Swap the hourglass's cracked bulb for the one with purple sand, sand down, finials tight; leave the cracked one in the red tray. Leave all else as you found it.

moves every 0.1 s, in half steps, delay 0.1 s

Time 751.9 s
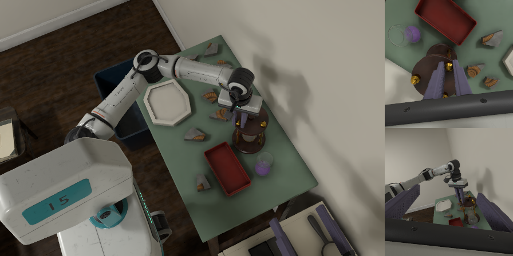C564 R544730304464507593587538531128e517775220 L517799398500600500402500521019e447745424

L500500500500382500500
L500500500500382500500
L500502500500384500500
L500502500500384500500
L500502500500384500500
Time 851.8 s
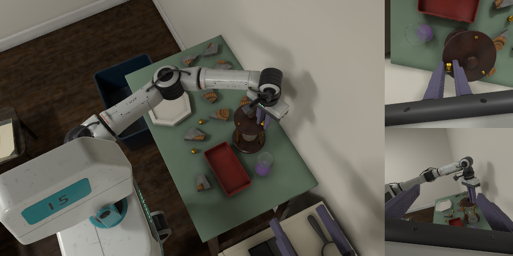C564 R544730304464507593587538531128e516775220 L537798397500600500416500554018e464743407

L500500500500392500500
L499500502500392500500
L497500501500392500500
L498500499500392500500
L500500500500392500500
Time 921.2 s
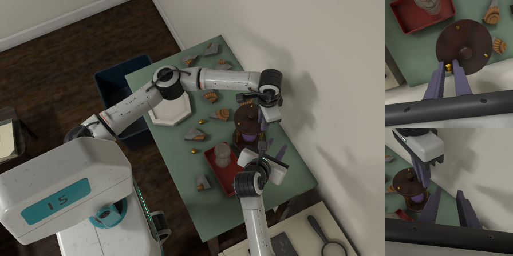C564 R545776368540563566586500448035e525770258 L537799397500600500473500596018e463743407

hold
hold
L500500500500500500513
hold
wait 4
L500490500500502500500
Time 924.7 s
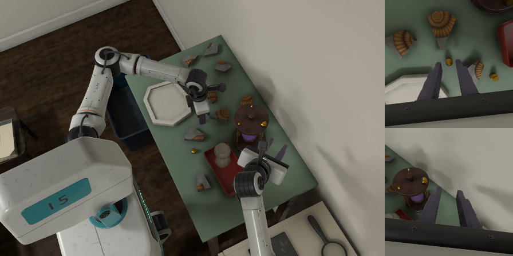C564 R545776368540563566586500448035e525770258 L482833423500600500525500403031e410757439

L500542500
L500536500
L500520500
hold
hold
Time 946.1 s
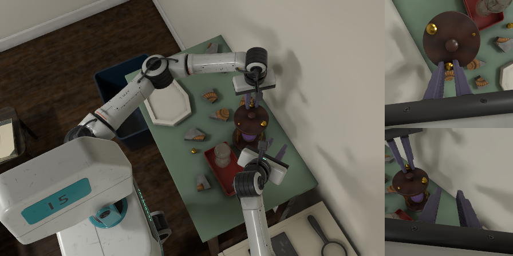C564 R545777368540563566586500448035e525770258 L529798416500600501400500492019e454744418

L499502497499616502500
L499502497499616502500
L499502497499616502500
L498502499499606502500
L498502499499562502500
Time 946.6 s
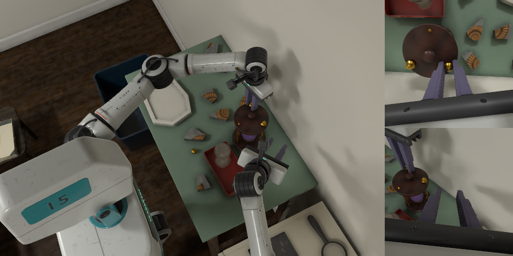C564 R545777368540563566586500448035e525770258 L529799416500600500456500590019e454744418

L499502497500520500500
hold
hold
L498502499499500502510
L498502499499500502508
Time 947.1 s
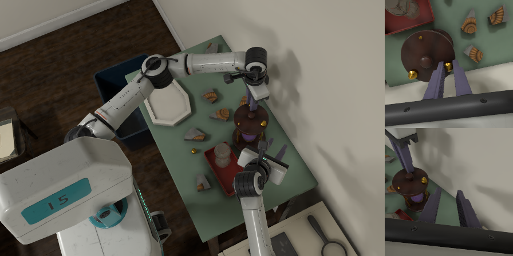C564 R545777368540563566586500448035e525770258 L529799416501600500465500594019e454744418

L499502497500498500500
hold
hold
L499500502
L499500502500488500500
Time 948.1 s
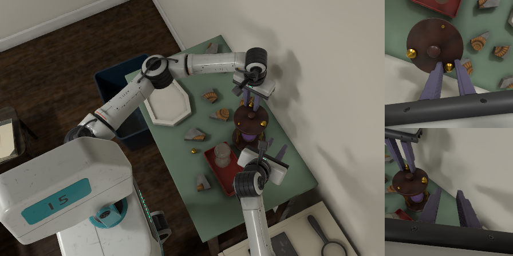C564 R545776368540563566586500448035e525770258 L528799416500600501411500546027e454744418

L500498500500382500500
L500500500500382500500
L500500500500384500500
L500500500500384500500
L500500500500384500500
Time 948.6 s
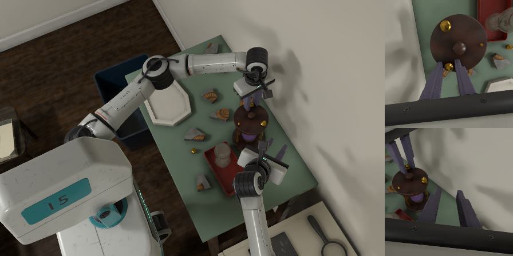C564 R545777368540563566586500448035e525770258 L528799416499600500420500441027e455744417

L500500500501384498500
L500500500501384498500
L500500500500384500500
L500500500500382500500
L501500498500384500500e500494500
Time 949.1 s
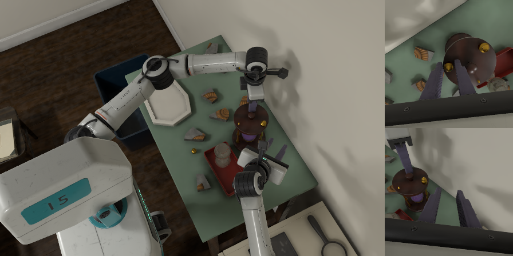C564 R545776368540563566586500448035e525770258 L528799416500600500518500402027e455744417

L500500500500384500500
L500500500500384500500
L500500500500384500500
L500500500500382500500
L500500500500382500500
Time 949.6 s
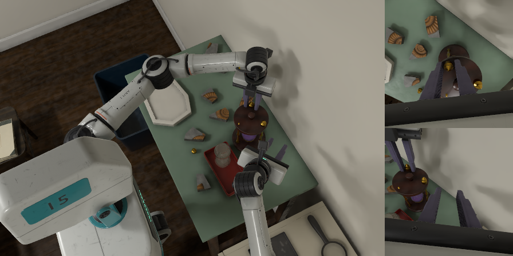C564 R545777368540563566586500448035e525770258 L528799416500600500599500484027e455744418

L500500500500384500500
L500500500500384500500
L500500500500384500500
L500500500500394500500
L500500500500438500500
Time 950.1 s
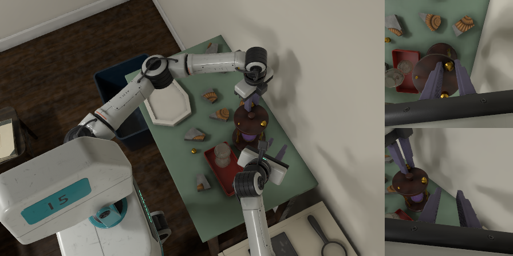C564 R545777368540563566586500448035e525770258 L529799416501600500567500574027e454744418

L500500500500480500500
hold
hold
L500500500500502500473
hold
hold
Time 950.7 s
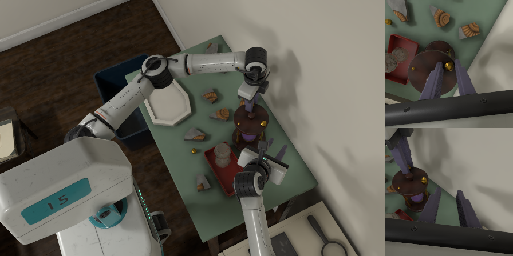C564 R545777368540563566586500448035e525770258 L529799416501600500553500585025e454744418

hold
L498500499500510500500
L498500499500554500500
L500500500500596500500
L500500500500614500500
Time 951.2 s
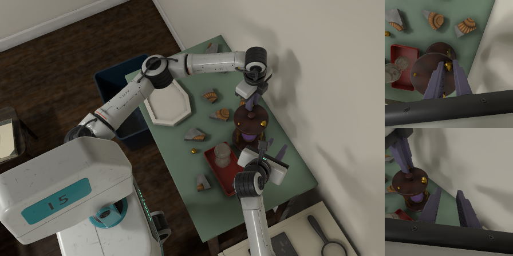C564 R545777368540563566586500448035e525770258 L529799416501600500575500567018e454744418

L500500500500616500500
L500500500500616500500
L500500500500618500500
L500500500500618500500
L500500500500616500500
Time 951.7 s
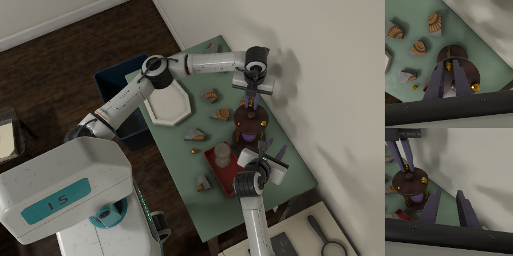C564 R545776368540563566586500448035e525770258 L528799416500600499593500462018e454744418

L500500500500616500500
L503500499500616500500
L503500499500616500500
L501500498500618500500
L501500498500618500500
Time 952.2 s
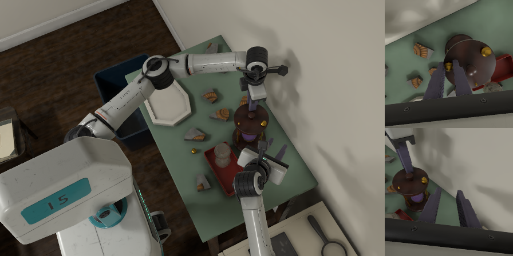C564 R545777368540563566586500448035e525770258 L528799416499600500507500400018e455744417

L501500498500616500500
L501500498500616500500
L501500498498618499500
L499500497498618499500
L499500497500616500500
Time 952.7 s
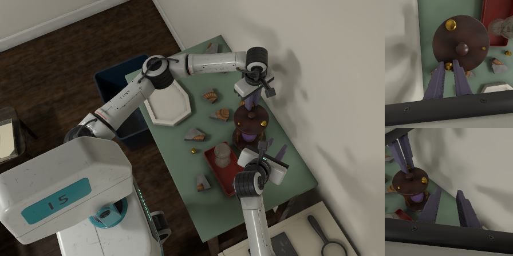C564 R545777368540563566586500448035e525770258 L529799416500600500408500460018e454744418

L499500497500616500500
L499502497499616502500
L499502497499618502500
L499502497499618502500
L499502497500616500500
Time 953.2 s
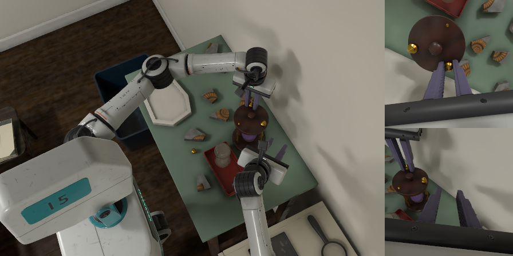C564 R545777368540563566586500448035e525770258 L529799416500600501417500556018e454744418

L499500497500604500500
L499500497499562502500
L499500497499522502500
hold
hold
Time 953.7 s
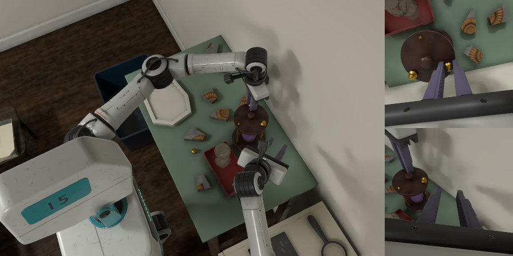C564 R545777368540563566586500448035e525770258 L528799416500600501465500594018e454744418

L501500498500498500510
L501500498500498500508
hold
hold
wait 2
L499500502500488500500
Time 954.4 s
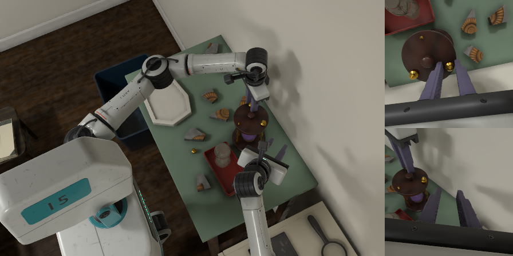C564 R545776368540563566586500448035e525770258 L529799416500600501465500593026e454744418

L500500500500446500500
L498500499500406500500
L498500499500390500500
L499500502500388500500
L500500500498386499500
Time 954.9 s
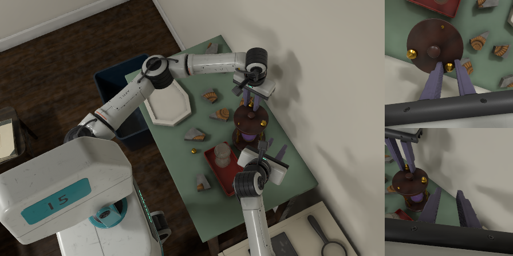C564 R545776368540563566586500448035e525770258 L528799416500600501412499548026e454744418

L500500500498386499500
L500500500500386500500
L500500500500386500500
L500500500500388500500
L500500500500388500500
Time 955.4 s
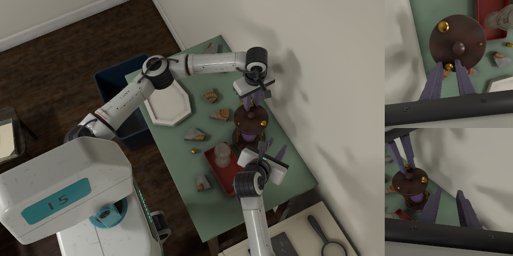C564 R545777368540563566586500448035e525770258 L528799416500600500417500444026e455744418

L500500500500386500500
L500500500500386500500
L500500500500386500500
L500500500500386500500
L500500500500388500500e497492501
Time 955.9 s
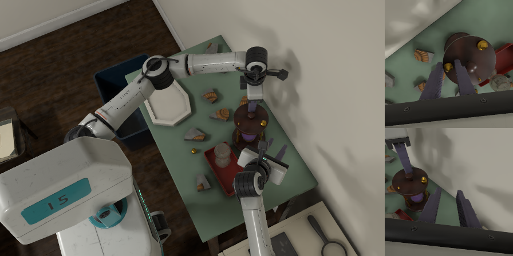C564 R545777368540563566586500448035e525770258 L528799416500600499522499402026e455745418

L500500500500388500500
L500498500500386500500
L500500500500386500500
L500500500500386500500
L500500500500386500500
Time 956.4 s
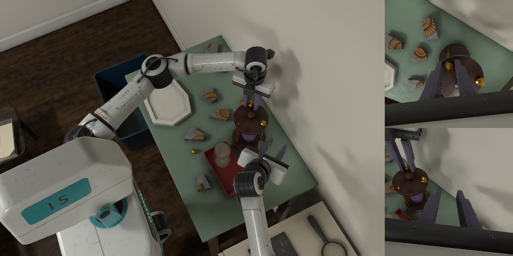C564 R545776368540563566586500448035e525770258 L528799416500600500593499463026e454744418

L500500500500388500500
L500500500500398500500
L500500500499440502500
L500500500499480502500
hold
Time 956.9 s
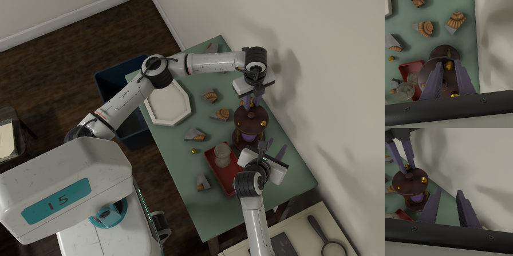C564 R545776368540563566586500448035e525770258 L528798416500600500591500542026e454744418

hold
L500500500500502500473
hold
hold
hold
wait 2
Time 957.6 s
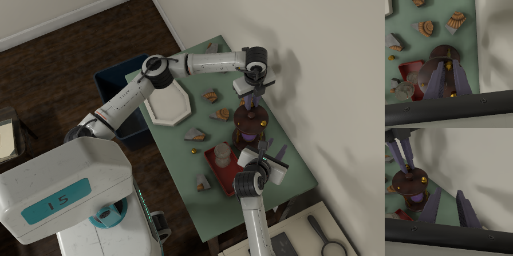C564 R545776368540563566586500448035e525770258 L528798416500600500591500542018e454744418

L500506500
L500510500
L500516500
hold
L500518500500500500500
hold
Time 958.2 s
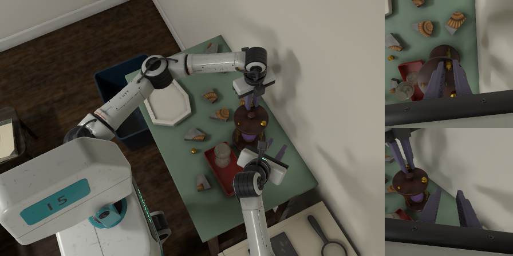C564 R544776368540563567586500448035e525770258 L528799416500600500591500542018e454744418

L500516500499508502500
L500516500499542502500
L500516500500576500500
L500516500500588500500
L500516500499590502500
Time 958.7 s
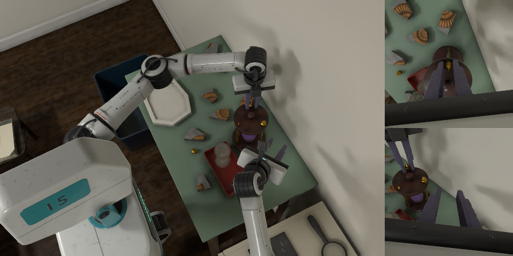C564 R544776368540563567586500448035e525770258 L528799416501600500600499505018e454744418

L502516501499592502500
L502516501500592500500
L502516501500592500500
L502516501500592500500
L503516499499592502500
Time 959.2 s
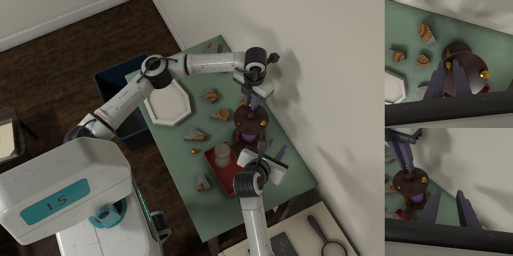C564 R544776368540563567586500448035e525770258 L528799416500600500569500427018e454744418

L504516499499592502500
L504516499500592500500
L504514499498592499500
L505514498498592499500
L503516497500592500500
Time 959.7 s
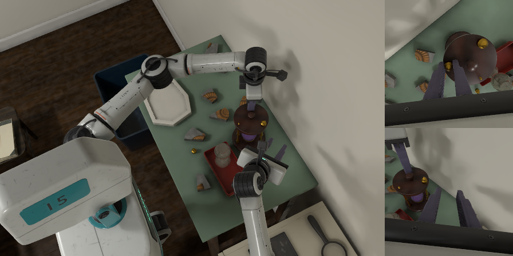C564 R544776368540563567586500448035e525770258 L528799416500600500489500401018e454744418

L503516497500592500500
L503516497499592502500
L503516497499592502500
L504518495499594502500
L504518495497594501500
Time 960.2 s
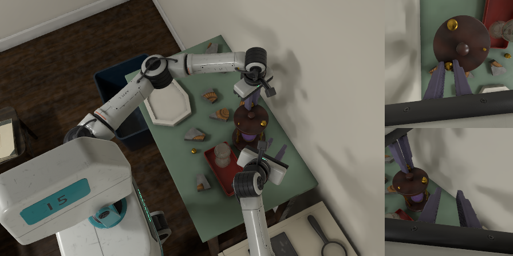C564 R544776368540563567586500448035e525770258 L528799416500600501413501451018e454744418

L502518494497592501500
L502518494497592501500
L502518494499592502500
L502518494499592502500
L500518494499594502500
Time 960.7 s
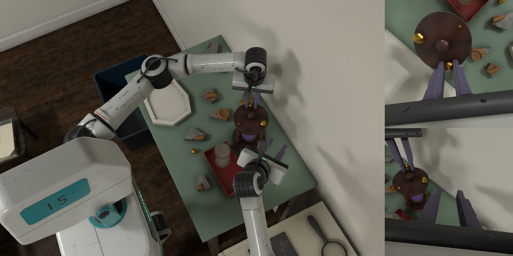C564 R544776368540563567586500448035e525770258 L528799416501600501406500534018e454744418

L499518496499594502500
L499518496497594503500
L499518496497594503500
L501518496499574502500
L501516498500536500500
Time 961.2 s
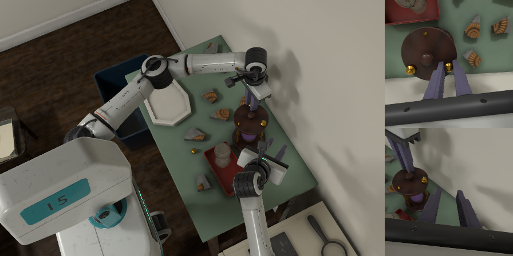C564 R544776368540563566586500448035e525770258 L528799416500600500455500589019e454744418

L501516498500512500500
hold
hold
L502502501500500500500
hold
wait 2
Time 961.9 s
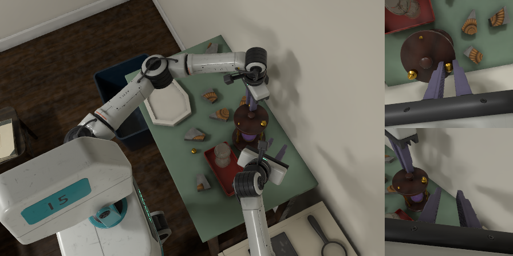C564 R545776368540563566586500448035e525770258 L528799416500600500462500593018e454744418

L500500500
hold
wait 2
L500500500500500500514
hold
hold
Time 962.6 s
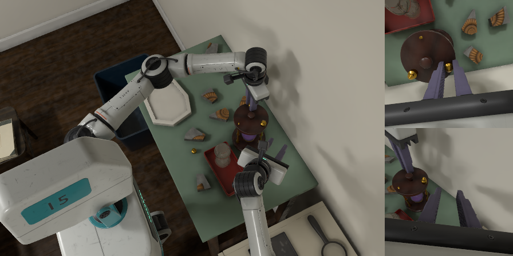C564 R545776368540563566586500448035e525770258 L528799416500600500463500593020e454744418

hold
L500496500500502500500
L501478498500504500500
L498462495500500500500
L482456485500488500500
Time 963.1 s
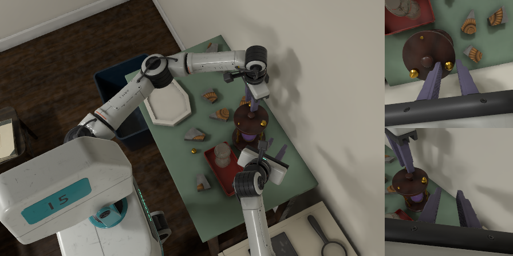C564 R545776368540563566586500448035e525770258 L528796416500600500464500593032e454743418

L461460473500472500500
L436474458500456500500
L420488446499444502500e438488542
L411500440499436502500e435484538
L410514444497432501500
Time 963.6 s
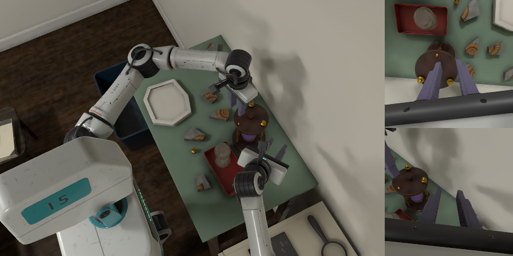C564 R545777368540563567586500449035e525770258 L513788406501600501432500573032e444739425

L416540455497432501500
L427564465497432503500
L436582477497434503500
L442592484497436501500
L444594484497438501500
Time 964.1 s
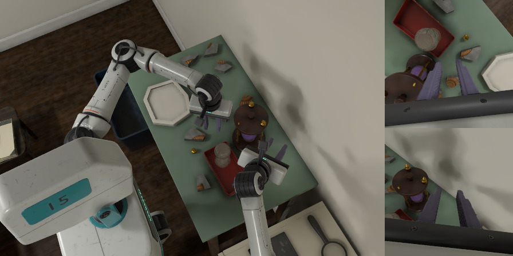C564 R545776368540563567586500448035e525770258 L492804396500600501402500518032e429743434

L446592485497438501500
L445590487500438500500
L447586487500442500500
L457570489498452499500
L471550492498464499500
